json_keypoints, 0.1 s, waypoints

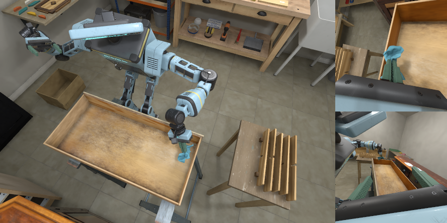R 353 -291 437, 36 93 -7, 85 -29 43, 110. L 527 579 224, 35 42 -84, 0 -89 -45, 3. Base. Camera 830 587 1093, -48 -17 -86, -36 93 2
{"right": {"points": [309.8, -402.6, 445.1, 297.0, -271.5, 409.0, 408.1, -309.9, 464.7]}, "left": {"points": [485.1, 528.4, 324.2, 527.5, 568.9, 218.9, 527.4, 589.1, 229.1]}, "base": [0.0, 0.0, 0.000]}

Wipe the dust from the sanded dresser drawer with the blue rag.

{"right": {"points": [309.2, -403.0, 445.1, 296.6, -272.0, 408.9, 407.6, -310.5, 464.6]}, "left": {"points": [485.7, 527.5, 324.0, 528.1, 566.7, 218.0, 528.0, 589.6, 229.5]}, "base": [0.0, -0.1, 0.000]}
